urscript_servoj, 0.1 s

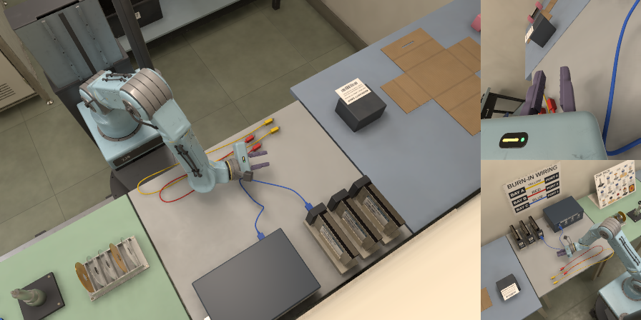R joints -15 45 2 119 -37 -84 -111, 532 315 940, 26 95 -16, 81 -31 -51, 24. Torso joints 497. Base. Camera 944 3 1981, -40 22 -89, 54 84 -3
servoj([-0.2700, 0.7811, 0.0415, 2.0705, -0.6456, -1.4664, -1.9383])
rq_move(170)
set_torso([0.497])
set_base([0.000, 0.000, 0.0000])

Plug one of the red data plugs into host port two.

servoj([-0.3099, 0.7567, -0.0166, 2.0924, -0.7469, -1.4598, -2.0087])
